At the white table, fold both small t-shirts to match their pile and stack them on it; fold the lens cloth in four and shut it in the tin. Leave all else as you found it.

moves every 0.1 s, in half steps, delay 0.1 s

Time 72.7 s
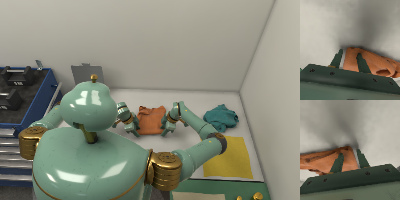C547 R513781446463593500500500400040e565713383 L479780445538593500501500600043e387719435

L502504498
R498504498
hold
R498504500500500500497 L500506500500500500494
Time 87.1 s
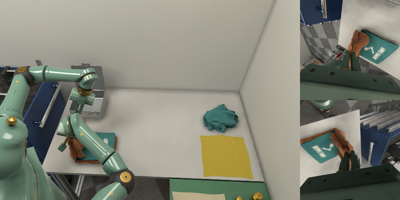C547 R404729404461586533409459501007e473699334 L405729437461586468591541499007e354678453

R538526498500500506500 L538528498500500506500
R538528498500500506500 L538528498500500504500
R538528498500500506500 L536528498502500504500
R536528498500500506500 L536530498502500506500
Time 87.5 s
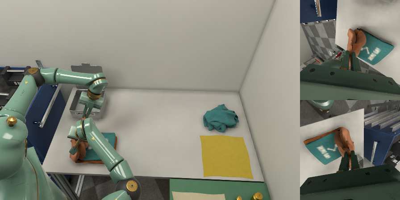C547 R413736404458584533411455501007e477704328 L413736437457584468589546499007e365680452

R536528500500500506500 L536530500500500506500
R536530500500500506500 L536530500500502504500
R534530498500500506500 L534532498502500504500
R534530498502502506500 L532532498502500506500
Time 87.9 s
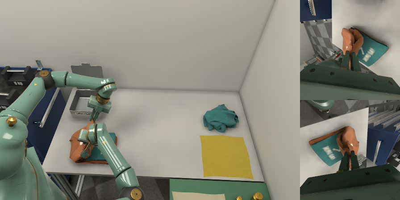C547 R421742404454583532413451501007e480709323 L421743437453582468587550499007e376683451

R534532498502502506500 L532532498500500506500
R532532500500500506500 L532534498500500504500
R532532500500500506500 L532534498502500504500
R532532500500500506500 L530534500502500506500
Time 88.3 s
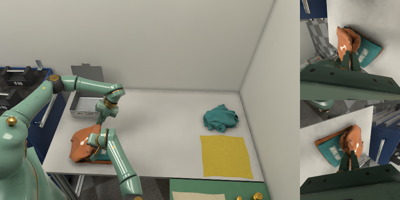C547 R428750404450580533415447501007e482714318 L429750437449580468585553499006e387687447

R532534500500500506500 L530534498500502506500
R530536500502500506500 L530536498500502506500
R530536500502500506500 L528536498502500506500
R530536498500500506500 L528538498502500504500
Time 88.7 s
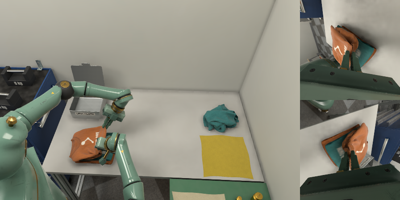C547 R435758404446578533418443500007e482718315 L435758437445577468582558499006e398692441

R528534500500502508500 L526538500502500504500
R522532499 L522532499500500506500
R520528499500500504500 L520528499
R514520499500500504500 L514522499502500502500
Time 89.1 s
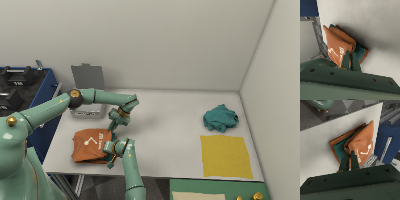C547 R441765403443575533420440501007e481721314 L441765437442575467579561499007e409698432

R508514500 L508514500502500502500
R504508500 L504508500
hold
hold
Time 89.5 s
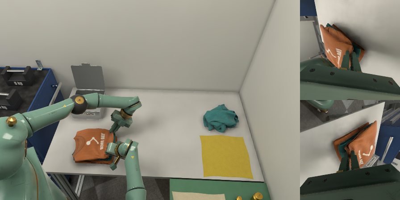C547 R442767404442575533421439501007e480722313 L442767437442574468579562500007e412700428

hold
R500498498500500500510 L500498500500502500511
hold
hold
hold
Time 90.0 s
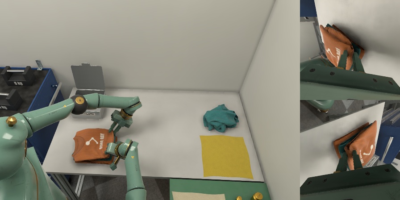C547 R442767403442575533421439501017e480721313 L442767437441574468579562499018e412700428

R498498500500500500511 L498498500500498500511
hold
L500498498
R500498500 L500498498
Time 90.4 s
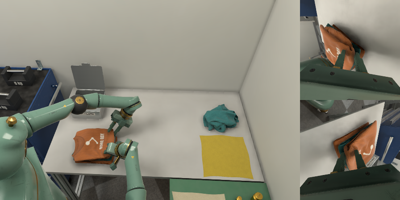C547 R442767403442575533421439501028e480721313 L442767437442574468579562499029e412700428

R504498500502500498500 L504498498500500498500
R508496498502500494500 L508496500500500494500
R514494497501500490500 L516494501501502490500
R520492497499500486500 L520492501501502486500
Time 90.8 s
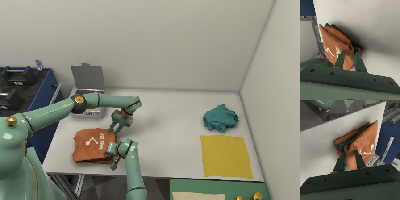C547 R444766403446577534419442501028e482720313 L444766437444577468581558499029e412699429

R522482495499498484500 L522482503501500482500
R520470493499498480500 L522470507501500478500
R519458489497500476500 L519454509502500474500
R517444485498498474500e524452499 L515442509502502472500
